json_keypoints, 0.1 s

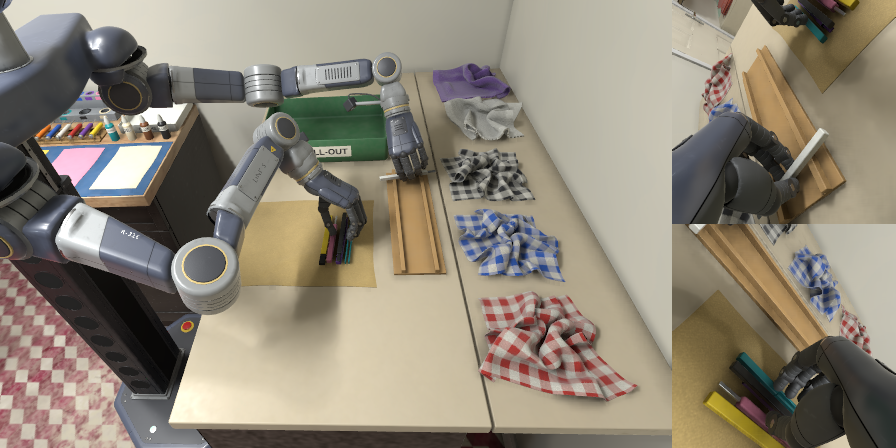R 549 -23 27, -1 -28 -96, 100 -3 0, 21, tips 15 29 124, 21 65 125, 4 65 125, -13 66 122, -27 68 109. L 698 165 27, 27 1 -96, 0 100 1, 4, tips 16 -39 124, 21 -59 126, 3 -56 126, -13 -51 122, -28 -53 109. Base. Camera 602 -637 641, -7 71 -70, 100 4 -7
{"right": {"points": [550.4, 10.6, 142.3, 528.3, -22.4, 27.1, 569.6, -23.8, 27.0], "thumb": [14.8, 28.6, 124.0], "index": [20.9, 65.2, 125.4], "middle": [3.9, 64.9, 124.8], "ring": [-12.5, 65.6, 121.7], "little": [-27.3, 68.1, 108.8]}, "left": {"points": [664.6, 164.0, 141.9, 697.5, 176.7, 26.6, 697.5, 152.7, 26.5], "thumb": [15.5, -38.5, 124.3], "index": [21.2, -58.9, 125.6], "middle": [3.4, -56.1, 126.1], "ring": [-12.6, -51.4, 121.6], "little": [-27.9, -52.9, 108.8]}, "base": [0.0, 0.0, 0.000]}

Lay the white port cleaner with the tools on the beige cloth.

{"right": {"points": [550.5, 10.6, 142.2, 528.2, -22.3, 27.1, 569.8, -23.7, 27.0], "thumb": [14.8, 27.9, 124.0], "middle": [4.0, 65.0, 124.8], "ring": [-12.5, 65.8, 121.8], "little": [-27.2, 68.2, 108.8]}, "left": {"points": [664.7, 164.1, 141.5, 697.6, 174.8, 26.2, 697.5, 154.8, 26.1], "thumb": [16.0, -52.7, 119.4], "index": [20.8, -51.4, 123.2], "middle": [3.8, -50.3, 123.6], "ring": [-12.6, -51.3, 121.6], "little": [-27.8, -52.9, 108.8]}, "base": [-0.1, -0.1, 0.000]}
